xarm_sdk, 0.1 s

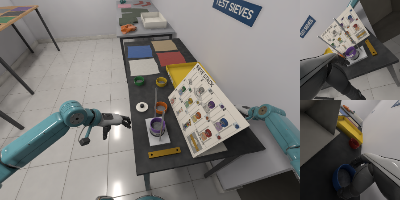R 541 -490 815, 0 0 -100, 100 1 0, 74, tips 15 3 124, 21 92 125, 4 92 125. L 404 149 917, 0 0 -100, -51 86 0, 96, tips 15 12 123, 21 -106 124, 4 -106 125. Base. Head 0 48. Camera 120 0 1448, 67 0 -74, 0 -100 0
right.set_servo_cartesian([540.5, -489.5, 814.8, -179.8, 0.0, 90.4])
right.set_gripper_position(653)
right.move_thumb(15.4, 2.8, 124.2)
right.move_index(21.2, 91.5, 125.1)
right.move_middle(4.2, 91.6, 125.2)
left.set_servo_cartesian([403.8, 149.1, 917.5, 179.9, 0.2, -149.7])
left.set_gripper_position(850)
left.move_thumb(15.2, 12.0, 123.0)
left.move_index(20.9, -105.5, 124.3)
left.move_middle(4.0, -106.3, 125.4)
base.move(0.0, 0.0, 0.0)
head.move(0.0, 48.1)

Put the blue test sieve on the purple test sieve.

right.set_servo_cartesian([540.5, -489.1, 834.1, -179.8, 0.0, 90.4])
right.set_gripper_position(520)
right.move_thumb(16.3, 22.5, 124.2)
right.move_index(20.7, 77.6, 125.7)
right.move_middle(4.1, 84.8, 125.1)
left.set_servo_cartesian([403.8, 149.2, 917.5, 179.9, 0.2, -149.7])
left.move_thumb(15.1, 12.3, 123.4)
left.move_index(20.8, -105.2, 124.8)
left.move_middle(4.1, -105.9, 125.4)
base.move(0.0, 0.2, 0.0)
